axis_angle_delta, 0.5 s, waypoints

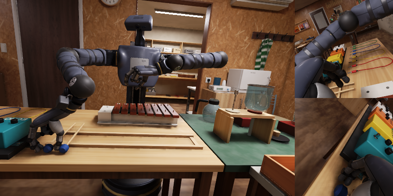R 654 -313 22, 1 0 -100, 1 -100 0, 35, tips 15 22 124, 24 72 125, 7 72 125, -10 41 66, -22 39 59. L 414 -50 202, -24 -47 -85, -22 88 -42, 37, tips 15 -21 124, 24 -73 126, 6 -73 126, -10 -40 66, -22 -39 59. Camera 1097 -71 287, -97 14 -21, 13 99 7

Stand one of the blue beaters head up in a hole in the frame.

right position: 0.0 0.0 0.0; gripper: 2.4; thumb: 0.0 0.6 0.0; index: 0.0 -0.7 0.0; middle: 0.0 -0.7 0.0; ring: 0.0 0.0 -0.1; little: 0.0 0.0 0.0
left position: 0.0 0.0 0.0; gripper: 3.7; thumb: 0.0 0.0 0.0; middle: 0.0 0.0 0.0; ring: 0.0 0.0 0.0; little: 0.0 0.0 0.0
